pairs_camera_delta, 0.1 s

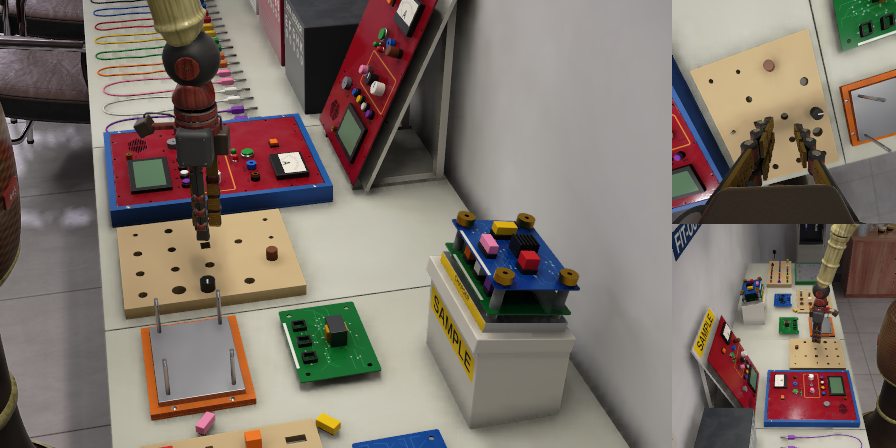R -208 -4 1526, -1 84 54, -3 54 -84, 31. Base. Camera 1744, 1 -84 -54

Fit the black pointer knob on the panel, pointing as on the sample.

position x=+5 y=+32 z=-36 rotation rx=-0.1 ry=+0.0 rz=+0.1 | base forward=+0 left=+0 turn_left=+0.0
